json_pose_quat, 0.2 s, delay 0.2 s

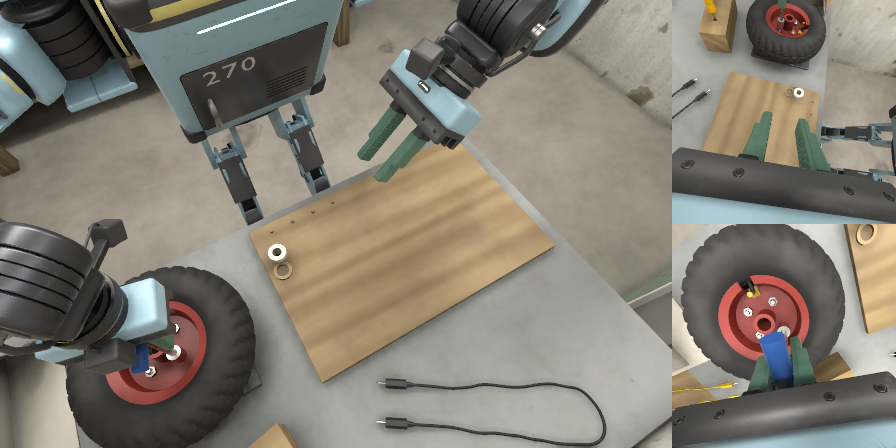R 472 -303 151, 1 1 -100, 21 98 2, 17. L 426 38 234, 0 -67 -74, -100 0 0, 30. Base. Camera 675 -144 620, -44 21 -87, 48 87 -3
{"right": {"position": [0.472, -0.303, 0.151], "rotation": [0.005, 0.103, 0.995, 0.007], "gripper": 0.017}, "left": {"position": [0.426, 0.038, 0.234], "rotation": [0.255, 0.660, -0.658, 0.257], "gripper": 0.030}, "base": [0.000, 0.000, 0.000]}

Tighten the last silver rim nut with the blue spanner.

{"right": {"position": [0.472, -0.303, 0.146], "rotation": [0.004, 0.105, 0.994, 0.008], "gripper": 0.000}}
